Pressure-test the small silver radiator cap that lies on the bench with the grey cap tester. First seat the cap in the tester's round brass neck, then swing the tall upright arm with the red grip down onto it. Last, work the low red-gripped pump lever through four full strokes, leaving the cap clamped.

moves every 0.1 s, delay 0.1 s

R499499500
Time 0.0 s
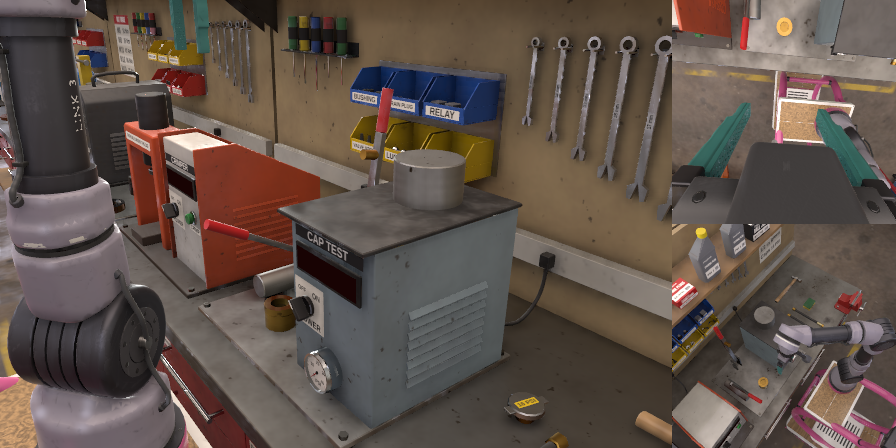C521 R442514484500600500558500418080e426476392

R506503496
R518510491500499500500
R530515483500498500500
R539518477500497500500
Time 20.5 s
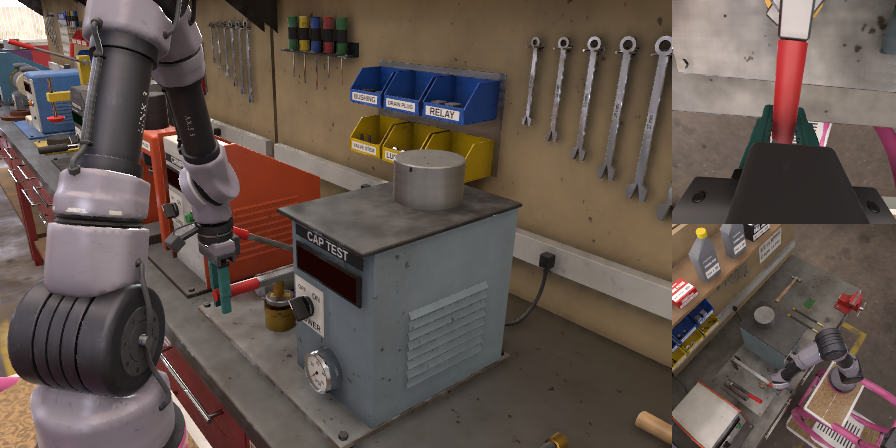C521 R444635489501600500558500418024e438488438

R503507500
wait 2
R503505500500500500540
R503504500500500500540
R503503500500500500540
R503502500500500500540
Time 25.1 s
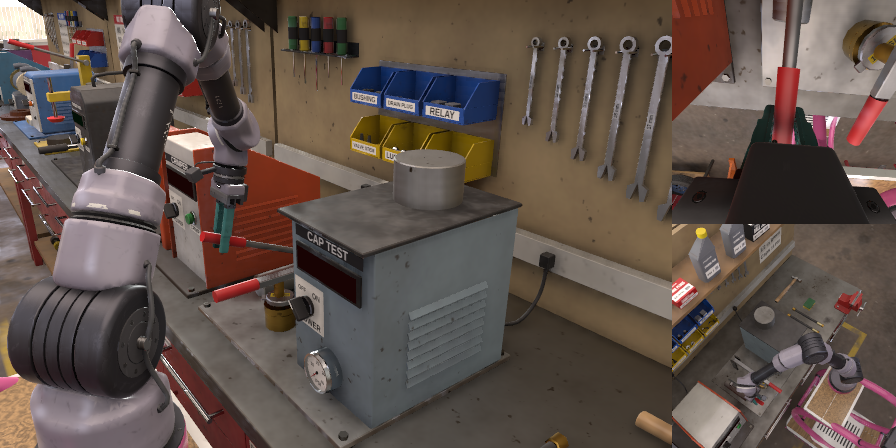C521 R437620524486598490557500418022e442498454

R497543496510499486500
R499536498507499489500
R501526499505499493500
R501517499502499496500
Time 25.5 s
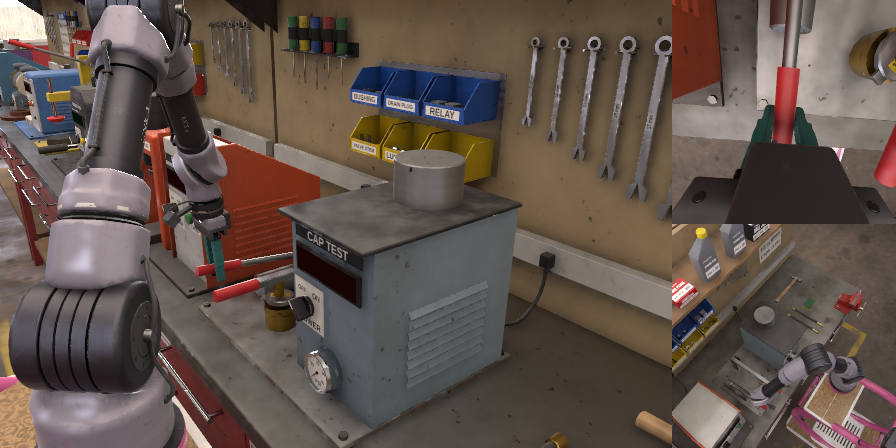C521 R436636523506600505557500418022e430499456

R501509499500499499500
R501498498496500504500
R501483498492500510500
R502470499490500514500
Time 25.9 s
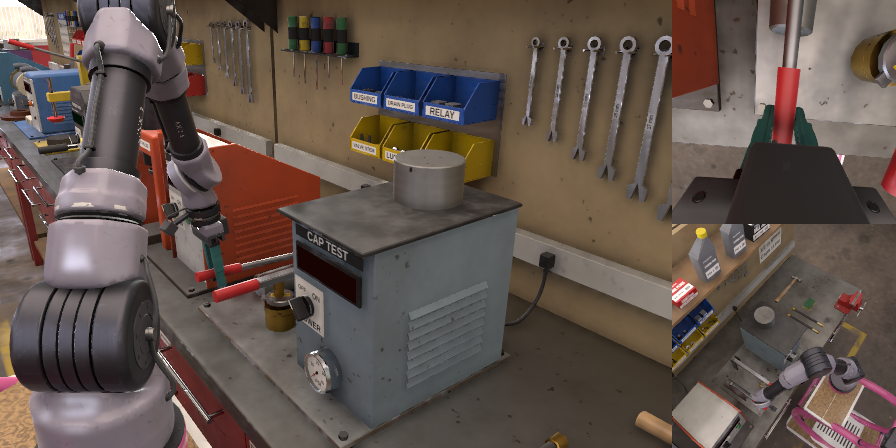C521 R436635523506600504558500418022e433498456

R504466501489500515500
R506465503490500515500
R507467504491500513500
R506475503493500510500
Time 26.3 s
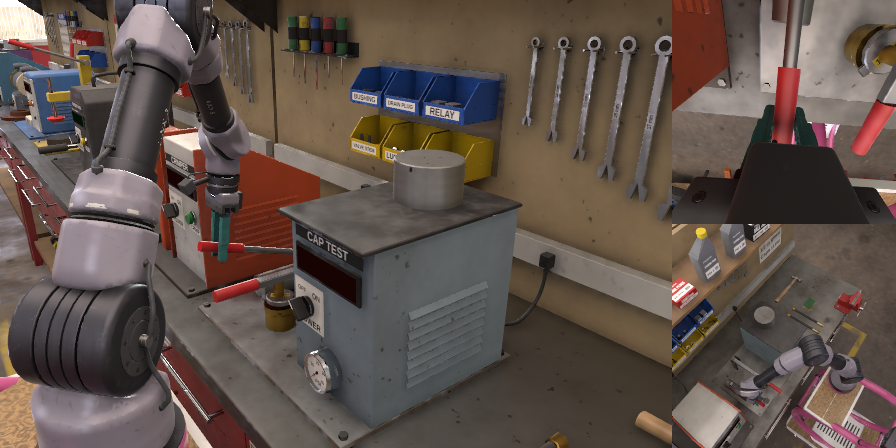C521 R437621524486598490558500419022e443498454

R504487501495500506500
R498505497500500499500
R494522494505500492500
R492535493509500488500
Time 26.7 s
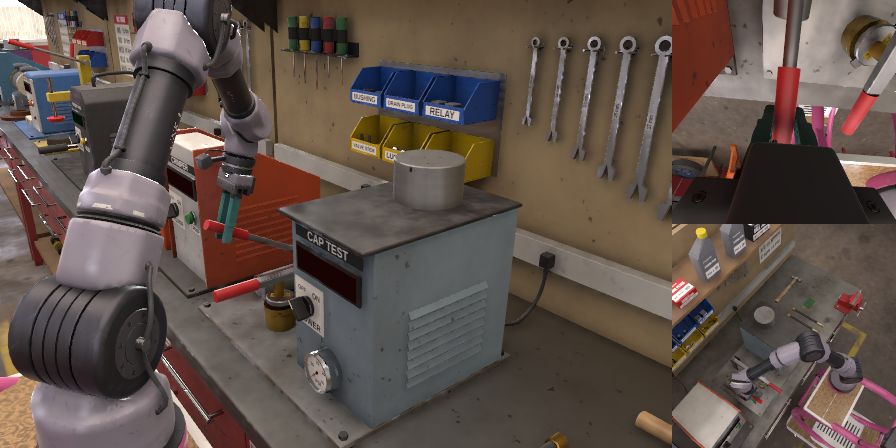C521 R439615525479597485558500418022e445499454

R493541493510500486500
R495544495510499485500
R498543496510499486500
R500536498507499489500
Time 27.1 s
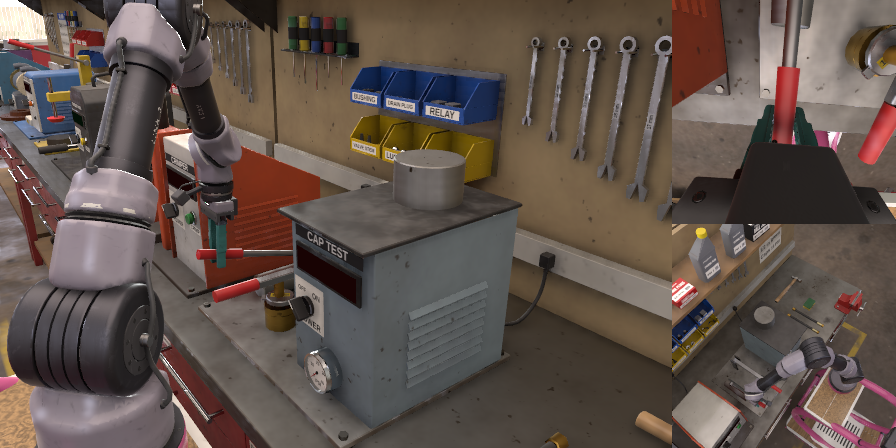C521 R436629523497600498557500418022e437498454

R501526499505499493500
R501517499
R501509499
R501498498496500504500
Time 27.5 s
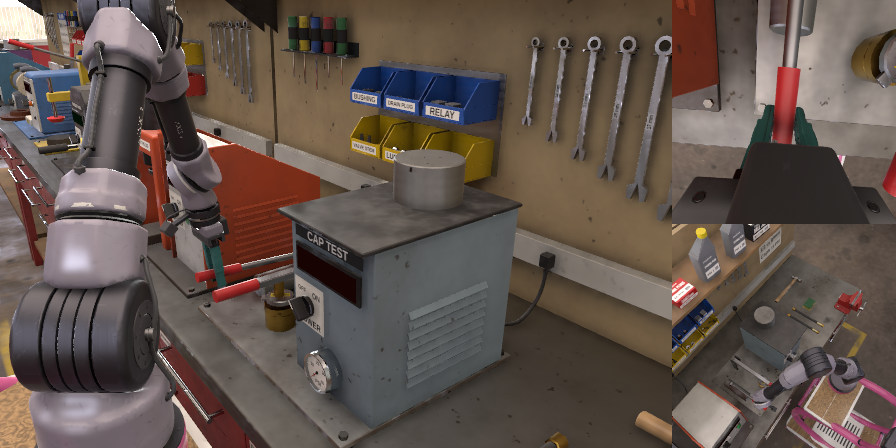C521 R436638523509599507558501418022e428499457

R501483498492500509500
R502471499490500513500
R504466501489500515500
R506464503489500515500
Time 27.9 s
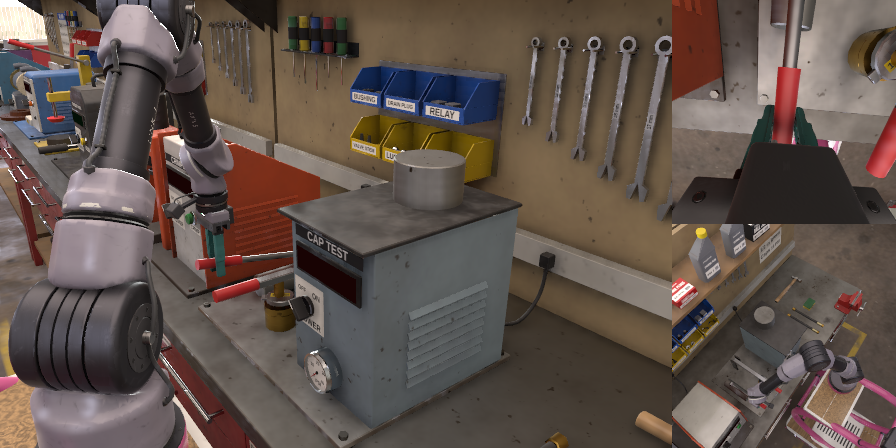C521 R436630523497600498558500419022e437498455

R507467504490500514500
R506476503493500510500
R504487502496500506500
R499505498501500499500
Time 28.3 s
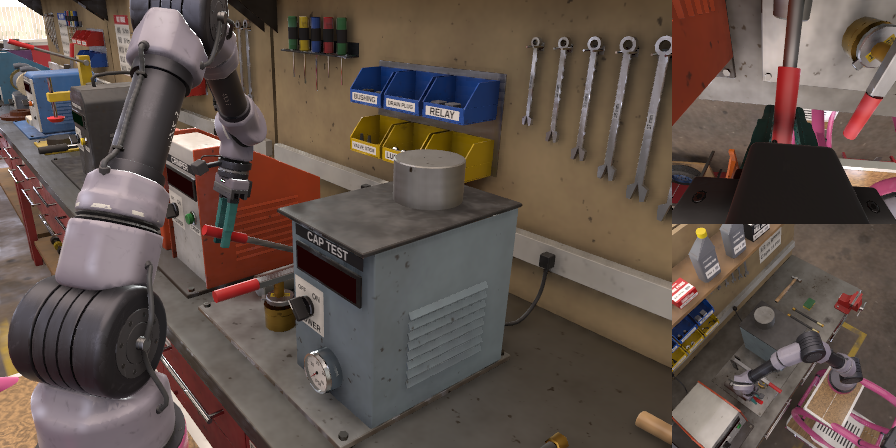C521 R439615525478596484558500419022e447499455

R494522494506500492500
R492535493509500488500
R493541493510500486500
R496544495510499485500
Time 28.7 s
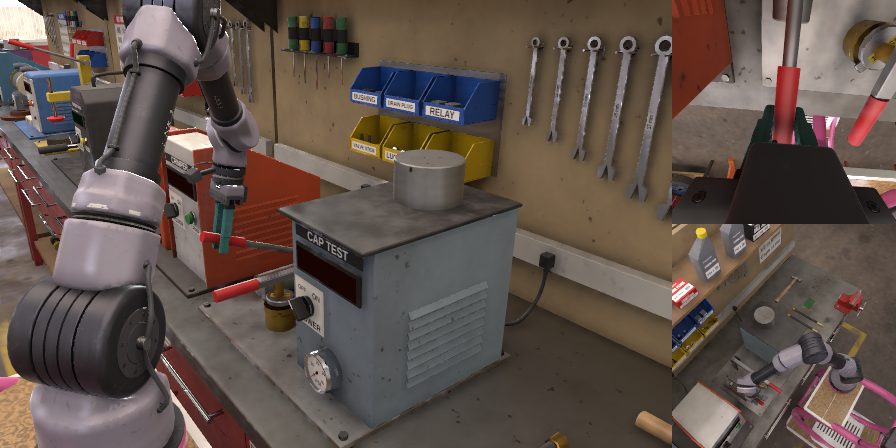C521 R437621524486599491557500418022e443498454

R498543497509499486500
R500535498507499489500
R501526499505499493500
R502517499503499496500
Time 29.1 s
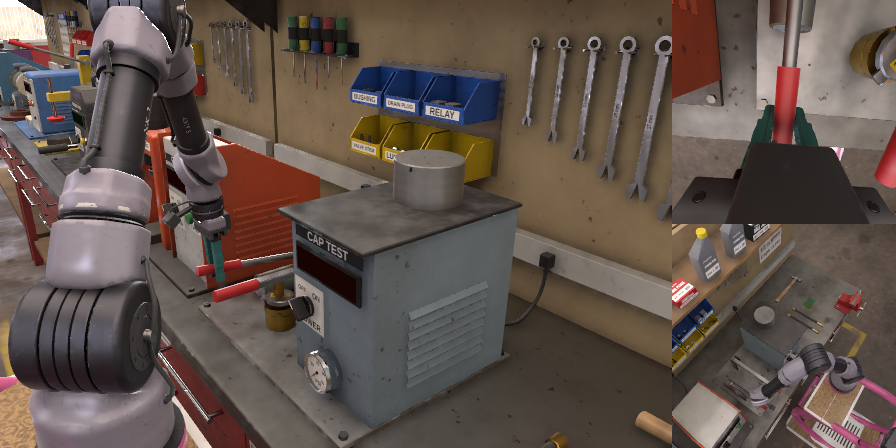C521 R436636523506600505557500418022e431499457

R502509499500499499500
R501498499496500504500
R501483498492500509500
R502470500490500513500
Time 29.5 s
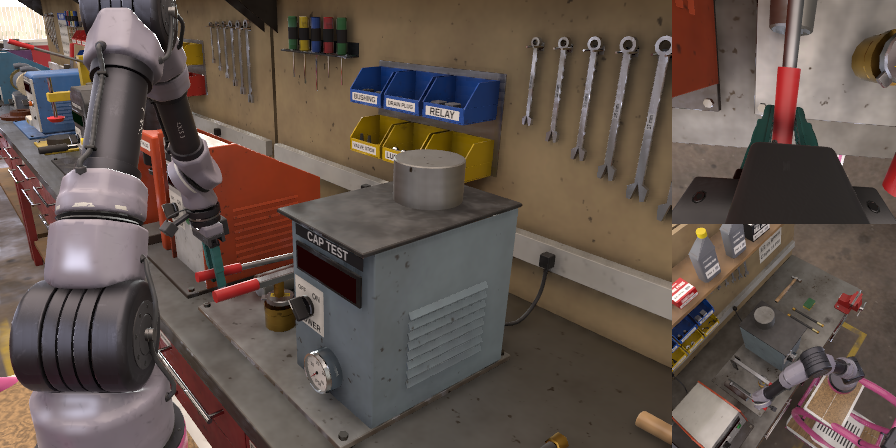C521 R436637523507600505558500418022e430499457

R504465501489500515500
R506465503490500515500
R507467504490500514500
R506475503493500510500
